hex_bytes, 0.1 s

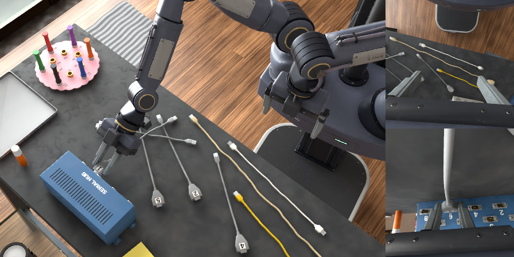R -221 1189 620, -50 64 -58, 76 0 -65, 30. L 238 933 607, 0 100 0, 85 0 -53, 110. Camera 2070, 2 85 53, 100 -2 0

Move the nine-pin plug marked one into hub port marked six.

800800800800800800FE9800800800800800800000
